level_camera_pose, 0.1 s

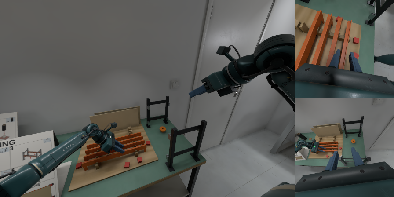R 193 129 367, -37 65 67, 86 -2 50, 40. L -152 492 419, 62 77 16, 33 -7 -94, 28. Base. Head -18 23. Camera 578, 0 38 92, 100 0 0
R548532342463565567586498550040 L462623355562577516533493406028 B500500500 E500500

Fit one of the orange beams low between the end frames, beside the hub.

L466628356562577516533493406028
